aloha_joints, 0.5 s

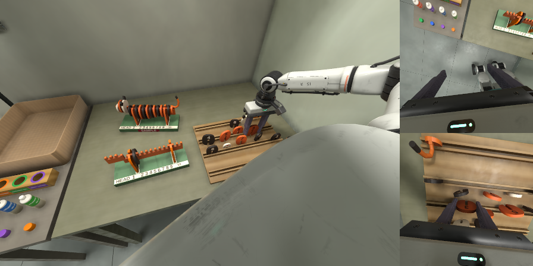R joints 61 88 -86 94 -93 66 -148, 353 -537 49, 0 0 -100, 43 90 0, 56. L joints 116 64 -89 118 -68 106 -123, 360 280 343, 0 0 -100, 0 -100 0, 128. Torso joints 372. Base. Head -38 49. Camera 131 -48 588, 51 -40 -76, -61 -79 0
[2.025, 1.117, -1.557, 2.060, -1.188, 1.842, -2.144, 1.00, 1.071, 1.529, -1.496, 1.638, -1.619, 1.147, -2.581, 0.44, 0.372, 0.000, 0.000, 0.000, -0.661, 0.861]

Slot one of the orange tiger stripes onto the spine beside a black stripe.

[2.024, 1.117, -1.557, 2.059, -1.188, 1.841, -2.145, 1.00, 1.149, 1.569, -1.387, 1.749, -1.619, 1.337, -2.486, 0.36, 0.372, 0.000, 0.000, 0.000, -0.660, 0.861]
